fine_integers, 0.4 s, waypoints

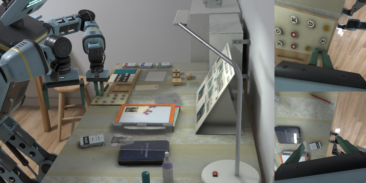R 437 -337 253, -2 -2 -100, -94 -35 2, 110. L 370 269 24, -1 0 -100, -100 -1 1, 16. Base. Camera 936 -1486 808, -19 90 -40, 98 17 -7
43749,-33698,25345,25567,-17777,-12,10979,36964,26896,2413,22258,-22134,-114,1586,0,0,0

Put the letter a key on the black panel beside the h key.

43771,-33682,25361,25567,-17777,-15,11000,37457,28258,4031,22273,-22154,-245,0,6,-2,1
